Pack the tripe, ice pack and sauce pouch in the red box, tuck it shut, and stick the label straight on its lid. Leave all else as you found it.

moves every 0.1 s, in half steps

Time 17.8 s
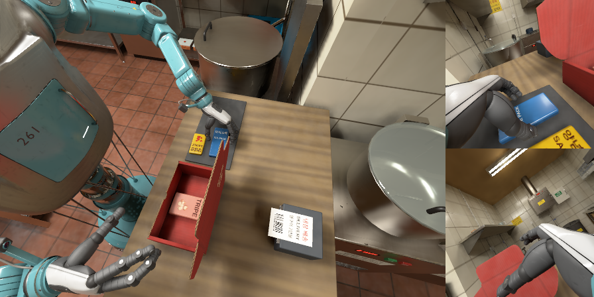C559 R460594264566508574572468439096t515488623i521606624m504606625e343622232 L497653353498592461401504516071t515496625i521410625m504410625e437592436

L500518500
L500512500
L500504500
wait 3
Lt500496500i500505500m500505500
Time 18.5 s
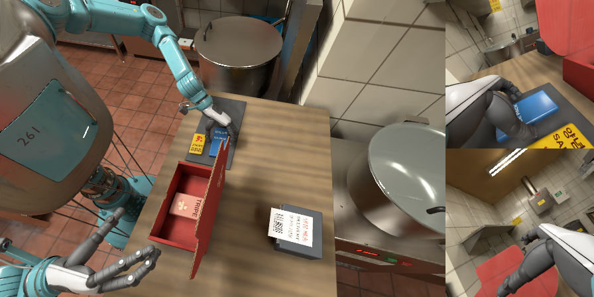C559 R460594264566507574572468439096t515488623i521606624m504606625e343622232 L497655353498592461401504516072t515497625i521410625m504409625e437593436

hold
Lt500496500m500505500
Lt500496500i500505500m500505500
Lt500496500i500505500m500505500
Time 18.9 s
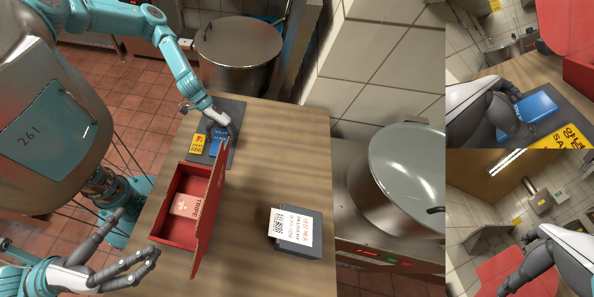C559 R460594264566507574572468439096t515488623i521606624m504606625e343622232 L497655353498592461401504516062t515493625i521415625m504415625e437593436

Lt500496500i500505500m500505500
Lt500496500i500505500m500505500
Lt500501500i500505500m500505500
Lt500499500i500501500m500501500
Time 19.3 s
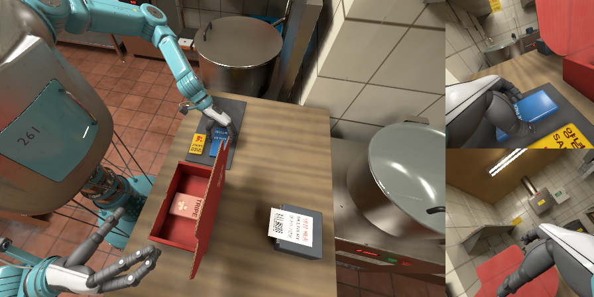C559 R460594264566507574572468439096t515488623i521606624m504606625e343622232 L497655353498592461401504516056t515491625i521420626m504420625e437593436

Lt500494500i500502500
Lt501489499i500503499m500500499
Lt501489499i500504499m500502499
L500490500t501490499i500506499m500504499
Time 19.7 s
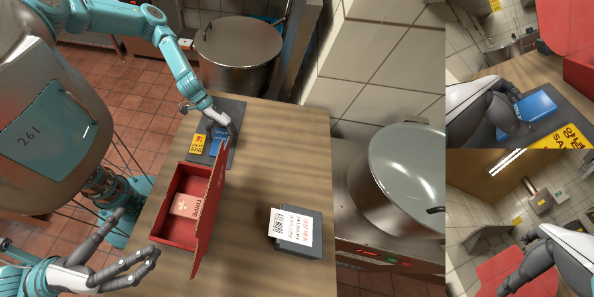C559 R460594264566507574572468439096t515488623i521606624m504606625e343622232 L497655353498592461401504516054t515489624i521420625m504419625e437593436

L500472500i499508500m500505500
L502442499
L500410500
L487394486
